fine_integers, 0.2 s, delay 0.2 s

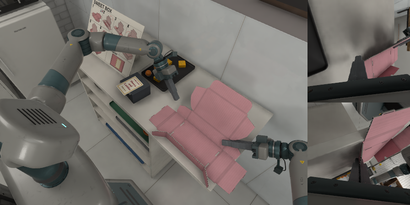R 603 -213 33, -30 82 -48, -84 1 54, 2. L 624 95 43, -1 -62 -79, -1 -79 62, 0. Camera 128 -266 819, 41 43 -80, 72 -69 0
60268,-21331,3277,-14623,20142,14181,245,62431,9500,4316,24786,-163,-76,0

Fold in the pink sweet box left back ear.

59690,-21367,3653,-15274,19149,12478,0,62423,9498,4324,24789,-154,-87,0
